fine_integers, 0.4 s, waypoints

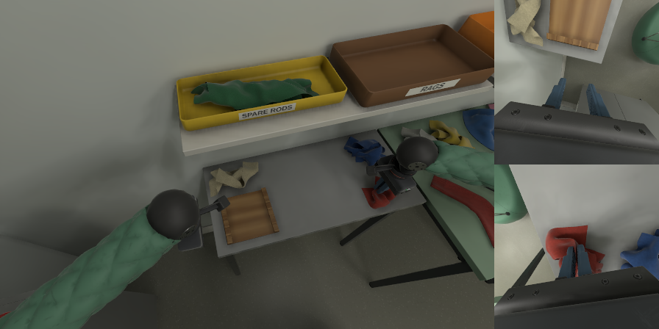R 658 -275 35, 0 -1 -100, 100 9 0, 6. L 618 315 155, 18 -1 -98, -98 0 -18, 40. Base. Camera 417 211 748, 52 -9 -85, -21 -98 -3
65815,-27539,3507,21181,23096,-41,635,61761,31528,15543,-21347,21301,-1967,4021,0,0,0

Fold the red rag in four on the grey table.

65763,-27486,3871,21196,23109,91,0,61780,31198,15615,-21402,21337,-2075,4021,-8,0,0
